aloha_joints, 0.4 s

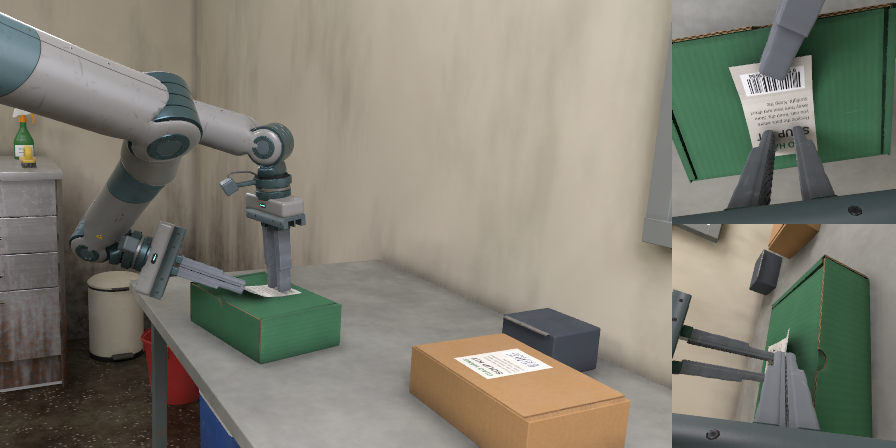R joints 78 -13 -131 79 -145 105 41, 675 11 96, 81 -50 -32, -37 0 -93, 0. L joints 80 4 -98 53 82 -73 -128, 760 6 92, 11 0 -99, 0 100 0, 22. Torso joints 791. Base. Camera 99 -1003 434, 61 77 -19, 79 -61 4
[1.402, 0.065, -1.717, 0.922, 1.439, -1.276, -2.241, 0.17, 1.363, -0.225, -2.293, 1.379, -2.528, 1.841, 0.717, 0.00, 0.791, 0.000, 0.000, 0.000]

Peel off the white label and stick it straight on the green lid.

[1.398, 0.063, -1.719, 0.916, 1.438, -1.274, -2.244, 0.17, 1.368, -0.225, -2.289, 1.388, -2.524, 1.846, 0.717, 0.11, 0.791, 0.000, 0.000, 0.000]
